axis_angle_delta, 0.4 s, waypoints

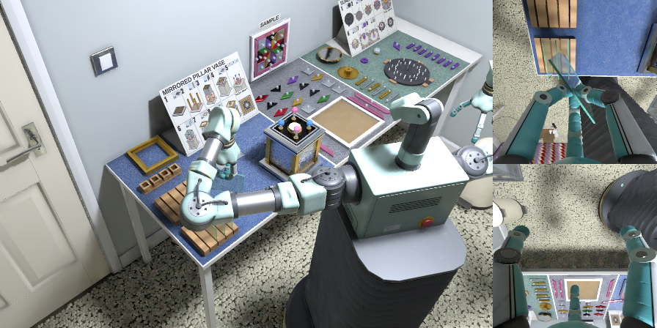R 304 -450 255, 0 0 -100, 0 100 0, 142, tips 0 -82 147, 71 41 147, -71 41 147. L 260 468 238, 2 1 -100, 88 -48 1, 0, tips 0 10 146, 6 -5 146, -6 -5 146. Base. Camera -705 610 1329, 67 -15 -73, -21 -98 1

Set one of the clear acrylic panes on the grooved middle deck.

right position: 0.0 0.0 0.0; rotation: 0.83 -0.55 -0.11 0.1; thumb: 0.0 0.0 0.0; middle: 0.0 0.0 0.0
left position: 7.5 -15.8 7.1; rotation: -0.02 -0.04 1.00 27.8; gripper: 0.0; thumb: 0.0 -1.1 -0.6; index: -1.3 0.9 -0.9; middle: 1.2 0.8 -0.8
base: 0.0 0.0 0.0
